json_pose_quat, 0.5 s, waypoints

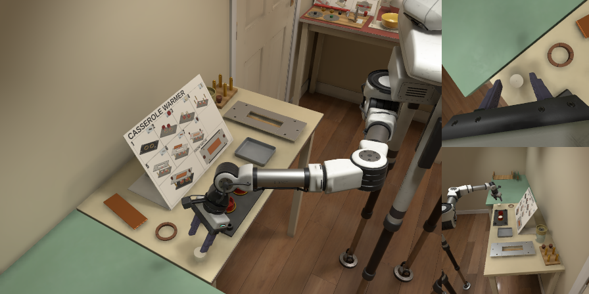R 717 519 85, 30 31 -90, 73 -68 0, 58. Base. Camera 479 1130 1011, 20 -72 -66, -97 -25 -1
{"arm": {"position": [0.717, 0.519, 0.085], "rotation": [0.087, -0.894, -0.388, -0.205], "gripper": 0.058}, "base": [0.000, 0.000, 0.000]}

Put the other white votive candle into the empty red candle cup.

{"arm": {"position": [0.715, 0.522, 0.034]}}
